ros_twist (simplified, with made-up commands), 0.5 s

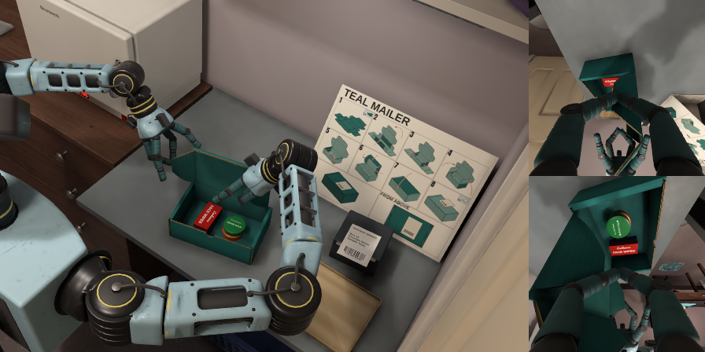R 512 -167 175, 0 57 -82, -100 -1 -1, 0, tips 19 -3 126, 19 9 131, -19 66 131, -19 -68 130. L 493 8 170, 1 -57 -82, 100 2 0, 0, tips 19 7 130, 19 -6 129, -19 -66 131, -19 66 131. Base. Camera -191 -603 1139, 59 32 -74, 55 -83 9

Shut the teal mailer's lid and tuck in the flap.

right_twist: {linear: {x: -0.011, y: 0.001, z: -0.002}, angular: {x: 0.00, y: 0.00, z: 0.00}}
right_gripper: {position: 0.000}
right_thumb: {thumb_x: 0.000, thumb_y: 0.000, thumb_z: 0.000}
right_index: {index_x: 0.000, index_y: 0.000, index_z: 0.000}
right_middle: {middle_x: 0.000, middle_y: 0.000, middle_z: 0.000}
right_ring: {ring_x: 0.000, ring_y: -0.005, ring_z: 0.000}
left_twist: {linear: {x: -0.002, y: 0.000, z: -0.001}, angular: {x: 0.00, y: 0.00, z: 0.00}}
left_gripper: {position: 0.000}
left_thumb: {thumb_x: 0.000, thumb_y: 0.000, thumb_z: 0.000}
left_index: {index_x: 0.000, index_y: 0.002, index_z: 0.001}
left_middle: {middle_x: 0.000, middle_y: 0.000, middle_z: 0.000}
left_ring: {ring_x: 0.000, ring_y: 0.000, ring_z: 0.000}
cmd_vel: {linear: {x: 0.000, y: 0.000}, angular: {z: 0.000}}
